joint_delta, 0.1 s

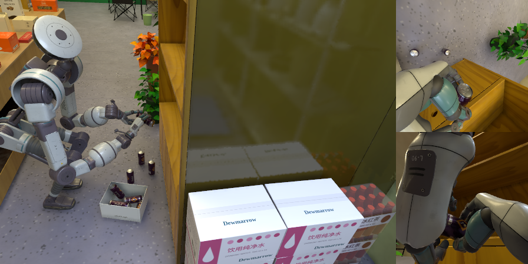R joints 46 14 -47 101 25 18 16, 633 218 569, 47 86 -19, 48 -6 88, 52, tips 21 14 153, 30 84 155, 6 88 154. L joints 30 11 -24 136 139 93 29, 586 243 578, 90 43 -6, 19 -26 95, 72, tips 21 -12 153, 30 -104 155, 6 -104 154. Torso joints 171. Base. Camera 804 -1531 1657, 11 82 -56, 99 -8 7

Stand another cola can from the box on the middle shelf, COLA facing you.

R500500500501500500500485t501534494i500484496m501486496 L500500500500501500500495t500495500i500503500m500503500 B500500500
